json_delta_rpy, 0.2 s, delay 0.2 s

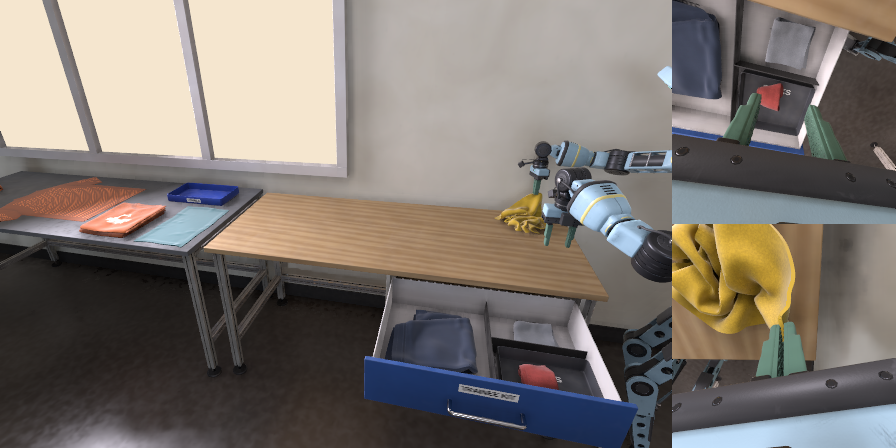R 578 -421 315, -4 10 -99, 43 -90 -10, 3. L 442 322 425, 0 1 -100, -95 -30 0, 50. Base. Camera 455 1591 1031, 49 -76 -44, -85 -53 -3

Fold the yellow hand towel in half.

{"right": {"position": {"x": -0.9, "y": 10.4, "z": 16.8}, "rotation": {"roll": -0.6, "pitch": -0.8, "yaw": 2.6}, "grip": 0.01}}
